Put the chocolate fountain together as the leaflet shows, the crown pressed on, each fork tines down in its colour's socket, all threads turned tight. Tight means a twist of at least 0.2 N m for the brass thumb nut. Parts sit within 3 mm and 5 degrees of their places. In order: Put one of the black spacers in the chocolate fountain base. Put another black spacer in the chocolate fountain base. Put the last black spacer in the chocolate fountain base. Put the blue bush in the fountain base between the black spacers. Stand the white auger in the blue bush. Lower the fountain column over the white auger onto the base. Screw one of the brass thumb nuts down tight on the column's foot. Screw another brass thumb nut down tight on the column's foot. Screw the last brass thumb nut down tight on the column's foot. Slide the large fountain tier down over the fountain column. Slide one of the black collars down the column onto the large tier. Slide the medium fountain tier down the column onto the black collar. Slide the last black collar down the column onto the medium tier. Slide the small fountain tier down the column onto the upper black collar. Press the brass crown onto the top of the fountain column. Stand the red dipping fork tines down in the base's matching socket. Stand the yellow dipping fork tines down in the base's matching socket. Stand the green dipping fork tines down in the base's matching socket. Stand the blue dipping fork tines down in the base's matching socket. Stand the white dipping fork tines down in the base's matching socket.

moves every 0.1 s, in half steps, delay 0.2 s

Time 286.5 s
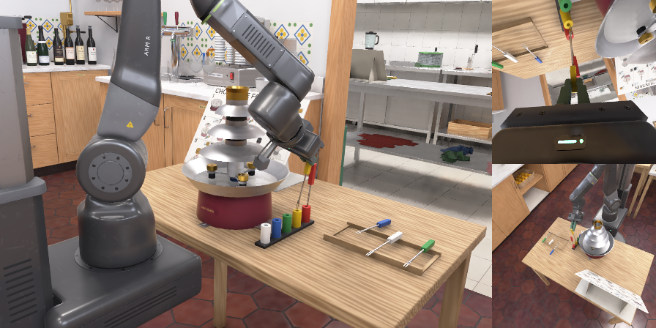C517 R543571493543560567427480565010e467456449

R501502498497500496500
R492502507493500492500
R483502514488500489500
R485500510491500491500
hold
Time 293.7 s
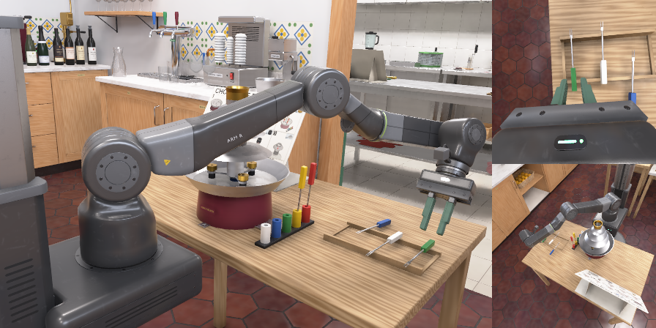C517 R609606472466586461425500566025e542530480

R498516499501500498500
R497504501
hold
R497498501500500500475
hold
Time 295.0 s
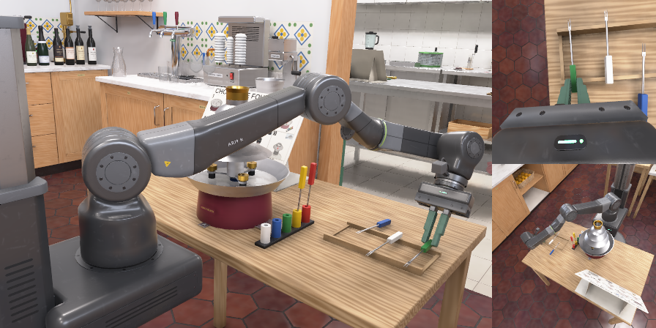C517 R609612472466586462425500567011e543533480

R484416505519506490500
R476416510527510487500
R469416511531510485500
R463418510532510483500
R454426509532510483500
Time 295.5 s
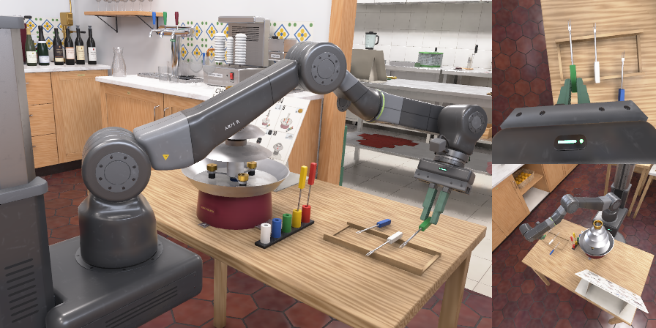C517 R606596473470592475429496570011e536514476

R444436511532508483500
R433446511530506482500
R422452510529506479500
R416456509529506479500
R414458508529506479500
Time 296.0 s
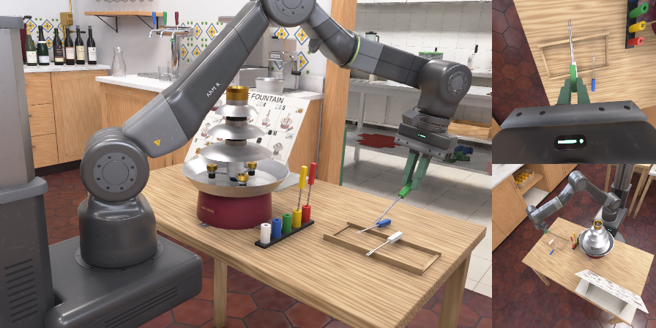C517 R593578476485599505433486573011e516484465

R412460507527504478500
R412458507527504478500
R412458507527504478500
R414460508528502477500
R417466510528502477500
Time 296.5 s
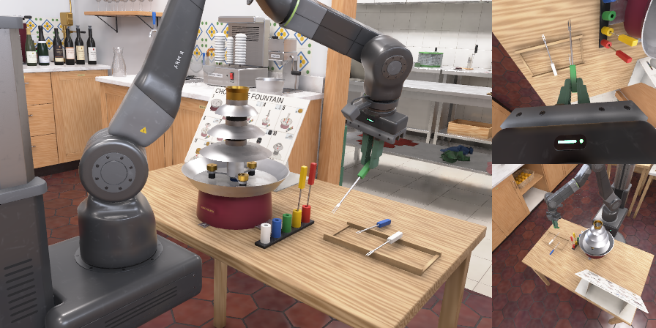C517 R570567478507594532433481571011e487463455

R425474509528504477500
R433486511526504478500
R441496513526504478500
R448508517527502476500
R457516517527502476500
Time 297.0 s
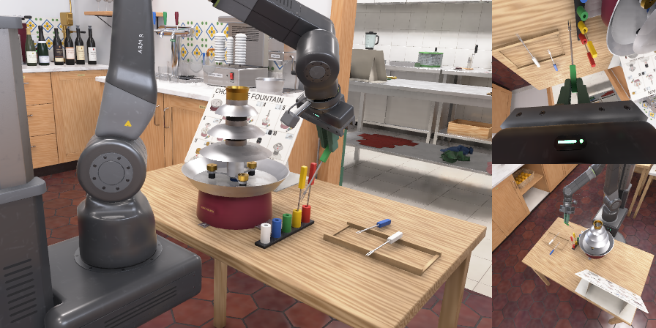C517 R549560481528579554430478568011e459455448

R461522518525504475500
R464526517523504474500
R475534512517502482500
R489540508510500490500
R496528503
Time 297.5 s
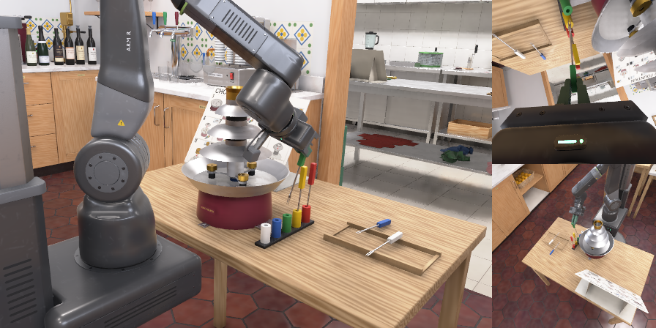C517 R537564485547556569428479566011e456454445

R497510501501500498500
hold
R499498502
hold
R500504500
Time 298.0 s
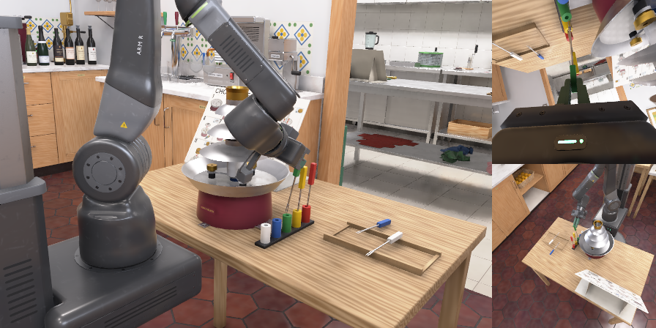C517 R536570486550550571427479565011e466456444

R500508500498500499500
R501506498
R501504498
R504502497
R503502499497500496500
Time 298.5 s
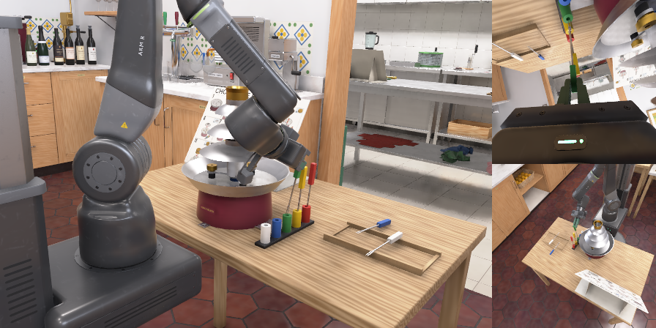C517 R536571485550550571427480565011e467456444

R492502507493500492500
R483502514490500490500
R485502510491500491500
hold
hold
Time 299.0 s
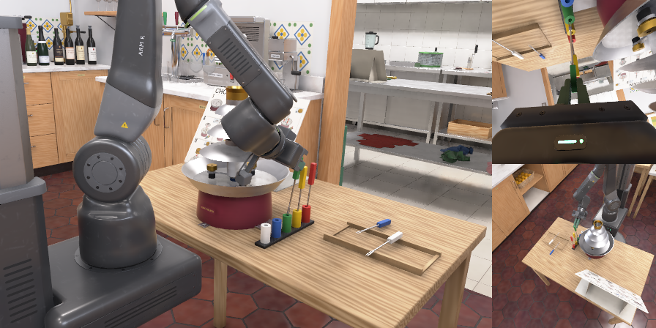C517 R535572487552551569426486566011e466456445

hold
hold
R499498502
R495506504496500498500
R491520509494500494500
R490530510493500492500
